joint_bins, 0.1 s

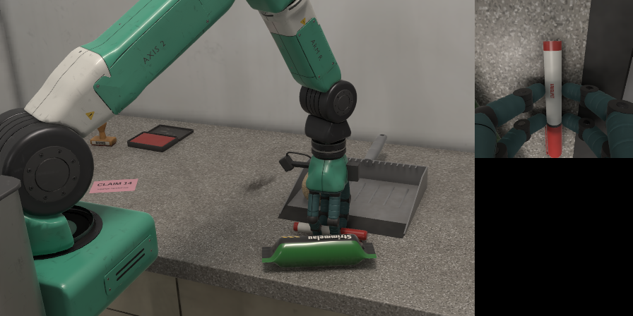R joints 29 52 101 0 27 -33, 495 -246 15, 0 0 -100, 100 6 0, 16, tips 19 -16 146, 18 16 146, -18 16 146, -18 -16 146. Torso joints 929. Camera -531 -587 637, 82 41 -40, 42 -90 -7

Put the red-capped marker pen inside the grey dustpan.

128 128 128 128 128 128 0 128 131 127 128 124 127 128 124 127 128 132 127 128
